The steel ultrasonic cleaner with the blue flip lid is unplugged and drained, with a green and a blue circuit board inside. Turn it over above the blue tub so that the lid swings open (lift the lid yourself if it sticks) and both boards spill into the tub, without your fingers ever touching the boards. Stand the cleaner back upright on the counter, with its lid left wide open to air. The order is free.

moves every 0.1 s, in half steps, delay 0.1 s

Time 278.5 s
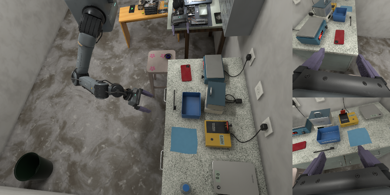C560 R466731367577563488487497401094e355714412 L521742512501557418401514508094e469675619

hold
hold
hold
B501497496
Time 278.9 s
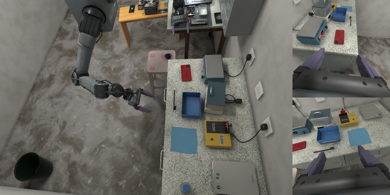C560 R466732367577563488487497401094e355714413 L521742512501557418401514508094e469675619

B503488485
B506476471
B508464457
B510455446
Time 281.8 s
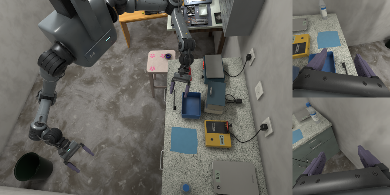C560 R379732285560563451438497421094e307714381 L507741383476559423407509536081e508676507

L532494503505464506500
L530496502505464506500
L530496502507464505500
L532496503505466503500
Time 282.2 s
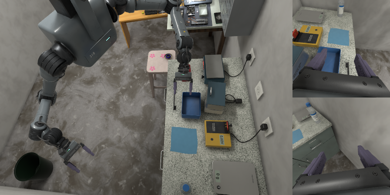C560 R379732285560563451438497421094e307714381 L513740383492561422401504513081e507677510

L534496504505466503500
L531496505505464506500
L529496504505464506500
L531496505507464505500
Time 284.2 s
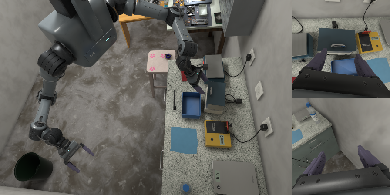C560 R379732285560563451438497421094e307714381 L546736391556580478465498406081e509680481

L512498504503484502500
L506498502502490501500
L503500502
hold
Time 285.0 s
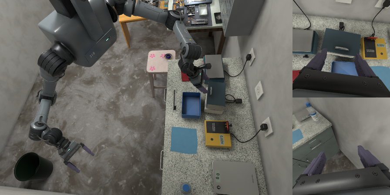C560 R379732285560563451438497421094e307714381 L549736391556582487478500402081e508679474

L517538493
L523546492500502500500
L526544491
L522536493
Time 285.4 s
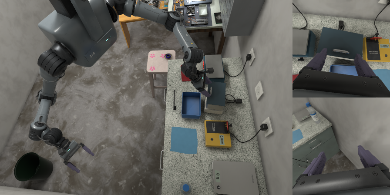C560 R379732285560563451438497421094e307714381 L554745390556582488478500402081e507681474

L516526494500500500500
L511516498
hold
L502502501
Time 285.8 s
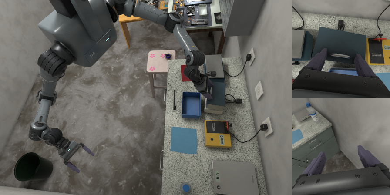C560 R379732285560563451438497421094e307714381 L556749389556582488478500402081e507681473

hold
L500500500
L500500500500500500473
hold
hold
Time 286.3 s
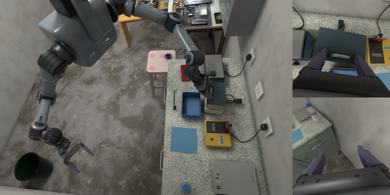C560 R379732285560563451438497421094e307714381 L556749389556582488478500402078e507681473

hold
hold
hold
hold
L500498497500500500496
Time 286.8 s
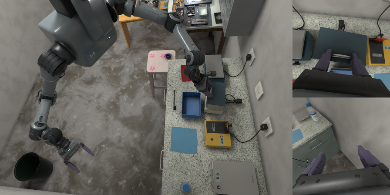C560 R379732285560563451438497421094e307714381 L556749389556582488478501402057e507681473

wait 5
L501494496
L502488494
L505476493498500499500
L509468491
L514462490
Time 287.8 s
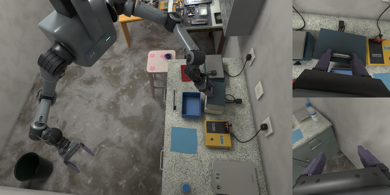C560 R379732286560563451438497421094e307714381 L557746389556582488478500402057e507680473

L520460489
L523464489
L523470489
L519478491498502499500
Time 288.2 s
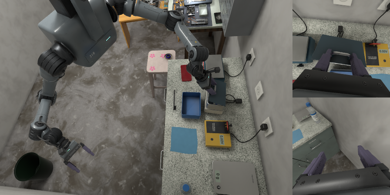C560 R379732286560563451438497421094e307714381 L561739388556582488478500402057e508677471

L513486492
L507492493
hold
L501498491
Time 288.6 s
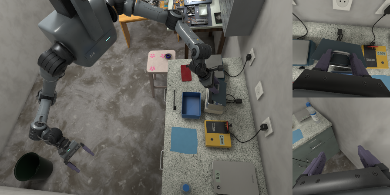C560 R379732286560563451438497421094e307714381 L563737388556582488478500402056e509676471

hold
L501500498500500500500
hold
hold
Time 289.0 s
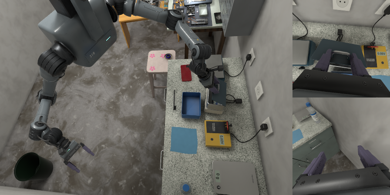C560 R379732285560563451438497421094e307714381 L563737388555582488478500402056e509676470

hold
L502500497498500499515
hold
hold
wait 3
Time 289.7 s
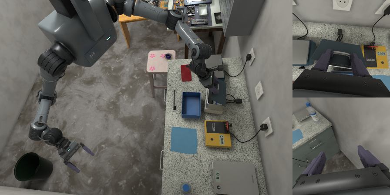C560 R379732285560563451438497421094e307714381 L563737388556582488478500402066e509676470

hold
L493492500498500499500
L484484498498500496500
L472478502499500492500
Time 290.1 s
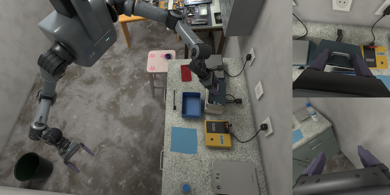C560 R379732285560563451438497421094e307714381 L562736388556582487478500402071e509676471

L461476507498500489500
L457496509496500485500
L460524508496500482500
L471540506495500479500
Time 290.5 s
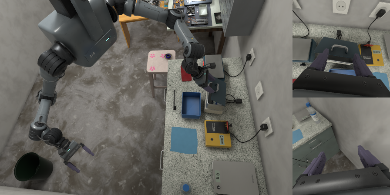C560 R379732285560563451438497421094e307714381 L554733389564575485478499403071e508679476

L486542502496500478500
L507538497496500478500
L527530492493500478500
L539508493496500482500
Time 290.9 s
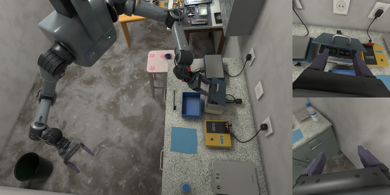C560 R379732285560563451438497421094e307714381 L551741389574565483478500402071e508680479

L536488494498500489500
L536474491
L536470491
L540468492
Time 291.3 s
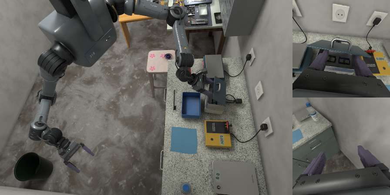C560 R379732285560563451438497421094e307714381 L560739387580557482478500402071e510674478

L541472490
L544478490498500499500
L547484489
L543492491
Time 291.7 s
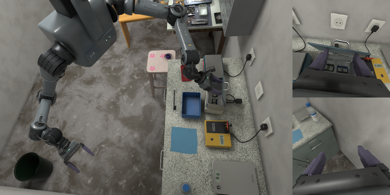C560 R379732285560563451438497421094e307714381 L570734385580557482478499402071e511671475

L536496491
L527500492
L521500495
L514500498
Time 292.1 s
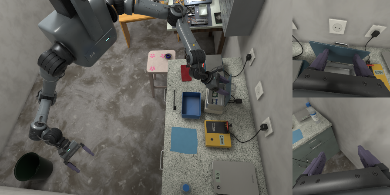C560 R379732285560563451438497421094e307714381 L577733383580557482478499402071e511670472

L508500499
hold
L503500500
hold
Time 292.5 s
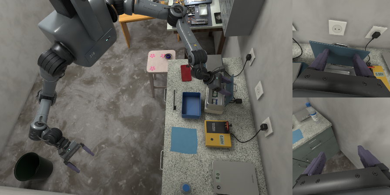C560 R379732285560563451438497421094e307714381 L579733383580557481478499402071e511669472

hold
L496502499500500500461
L487506498502500501500
L475514490
L466524476
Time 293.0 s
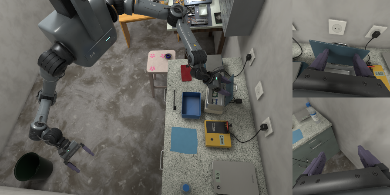C560 R379732285560563451438497421094e307714381 L577734383580557482478500402071e511670471

L461536462
L462542453
L466542451
L469540454
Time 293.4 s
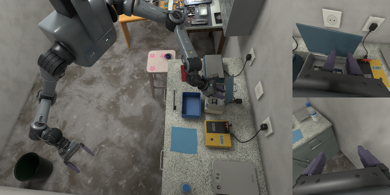C560 R379732285560563451438497421094e307714381 L569742374580558482478500402032e506675462

L475530465
L483518478
L494508491
hold
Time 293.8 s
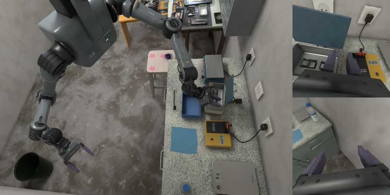C560 R379732285560563451438497421094e307714381 L564748368580557482478500402032e503678456

L498500499
hold
hold
hold
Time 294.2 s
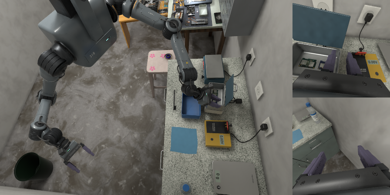C560 R379732285560563451438497421094e307714381 L564748367580557482478500402032e503678456

L503504500
L503512500
L503522500
L506528499
L508532499501500498500
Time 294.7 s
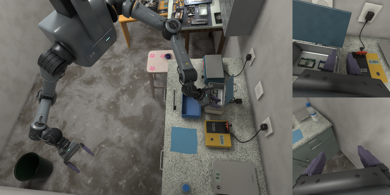C560 R379732285560563451438497421094e307714381 L565751367580558482478500402032e502679454

L508534499
L506534499
L506532499
L506524499
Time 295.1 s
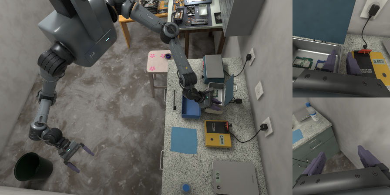C560 R379732285560563451438497421094e307714381 L566758367580557482478501402032e498682450

L503514500
L500506500
L500502500
hold
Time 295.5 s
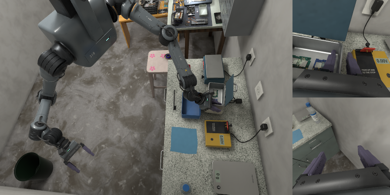C560 R379732285560563451438497421094e307714381 L567761367580557482478500402032e497683449

hold
L500500500500500500468
hold
hold
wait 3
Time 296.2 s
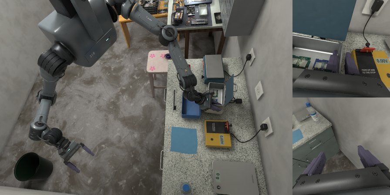C560 R379732285560563451438497421094e307714381 L567761367580557482478500402017e497683449

hold
hold
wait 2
L500494497
L500484497
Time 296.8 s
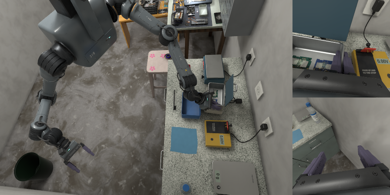C560 R379732285560563451438497421094e307714381 L567761367580557482478500402009e497683449

L500468497502500501500
L504450498
L509432501
L506418502508500496500
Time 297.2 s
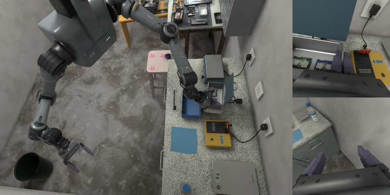C560 R379732285560563451438497421094e307714381 L566756367579558481479498402010e500681452

L503412502505500496500
L501412498501500498500
L501412498494500501500
L498410496487498501500
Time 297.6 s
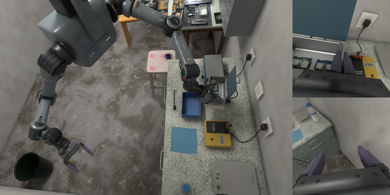C560 R379732285560563451438497421094e307714381 L566737367578559479479494402010e506674459

L495412494479496502500
L488418489474496506500
L479426485471496506500
L474434481469494505500
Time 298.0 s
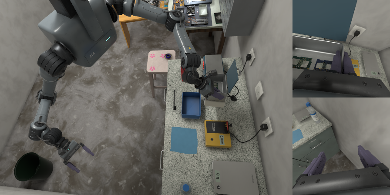C560 R379732285560563451438497421094e307714381 L562722365576558469483472406009e509673467

L470442476469494505500e504498512
L469452475472494505500
L471462479475496504500
L476470483480496503500
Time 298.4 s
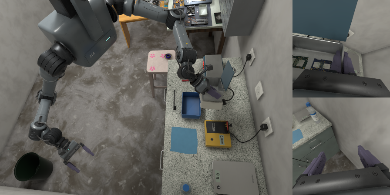C560 R379732285560563451438497421094e307714381 L556713361575553460489451414009e509674470

L484478488489496502500
L491482491494498501500
L498488496
L500492500
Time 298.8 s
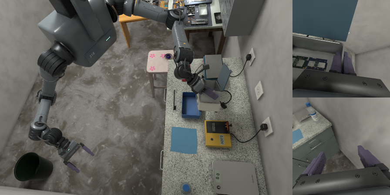C560 R379732285560563451438497421094e307714381 L552710359575550457492442419009e509675470

hold
hold
hold
hold
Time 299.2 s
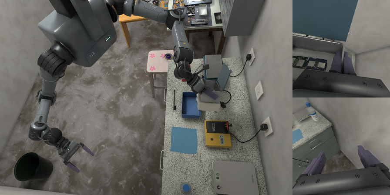C560 R379732285560563451438497421094e307714381 L552710359575550457492442419009e509675470

L503492500504500501500
L504492498
hold
hold
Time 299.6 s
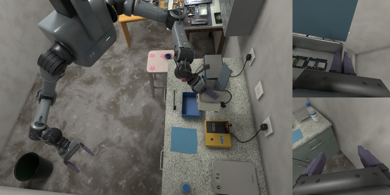C560 R379732285560563451438497421094e307714381 L553710358574551457492443418009e509675470

hold
hold
hold
hold
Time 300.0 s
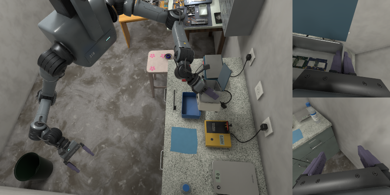C560 R379732285560563451438497421094e307714381 L553710358574551457492443418009e509675470

hold
hold
hold
hold
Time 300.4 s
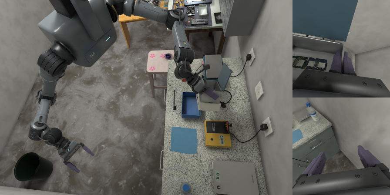C560 R379732285560563451438497421094e307714381 L553710358574551457492443418009e509675470

hold
hold
L498492499500500500500
L492492497496498499500
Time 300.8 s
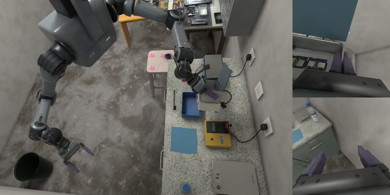C560 R379732285560563451438497421094e307714381 L553710358574551457492443418009e509675470

L486490495490498500500
L479488492484496501500
L474484489476494503500
L468484487470494504500
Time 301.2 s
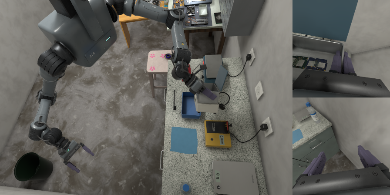C560 R379732285560563451438497421094e307714381 L548708357575545452495431428009e509675472

L468482487468494504500
L466484488468494504500
L470490494468494504500
L475496497466494503500
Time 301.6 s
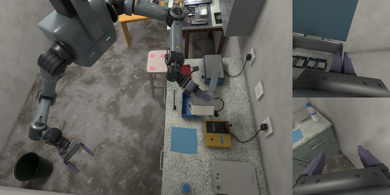C560 R379732285560563451438497421094e307714381 L541707354577534446501415448009e510673473

L482500504466494503500
L486502510465496505500
L488506514463496503500
L490508515462496502500
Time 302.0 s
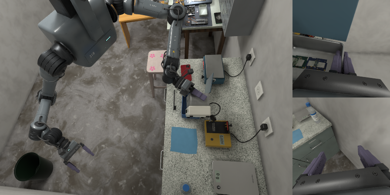C560 R379732286560563451438497421094e307714381 L537708356578520441504404472009e511667470

L494508518463496503500
L498506523463496503500
L501508533460496504500e489520470
L502508536459496503500e483544483
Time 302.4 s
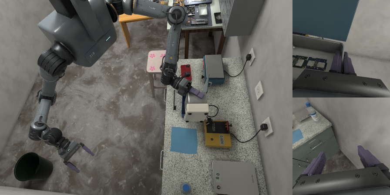C560 R379732286560563451438497421094e307714381 L536712362579506440506400499009e510668465

L503508541459498503500e481560499
L502506546459498503500e479572519
L504502550458498504500e470600552
L506498553457498502500e460610570
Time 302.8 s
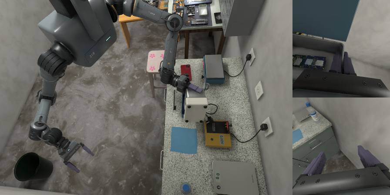C560 R379732285560563451438497421094e307714381 L536714370580493441508403522010e507678466

L507496556457498502500e453598567
L505492555457498502500e451580559
L503486554456498500500e451570549
L502484553456500500500e449562540
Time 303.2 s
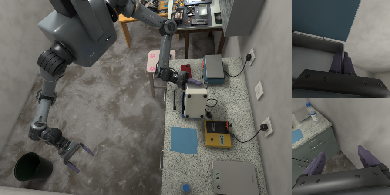C560 R379732286560563451438497421094e307714381 L536715384581476447508414551010e495702484

L501484550456500500500e450554533
L501486550456500500500e448550525
L501490547457500502500e447546516
L502492543458498500500e447542509
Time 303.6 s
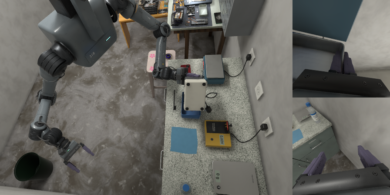C560 R379732285560563451438497421094e307714381 L536714395581463455509431572011e485712492

L503494537464498499500e453536501
L504496530470500501500e462528498
L502494521474500501500e472520495
L502494511480500501500e479516492
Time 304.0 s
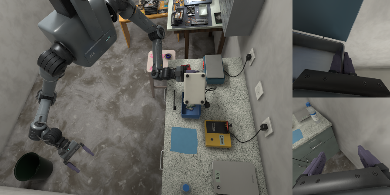C560 R379732286560563451438497421094e307714381 L536714402582456463509446584011e477718494

L502492504
hold
hold
hold
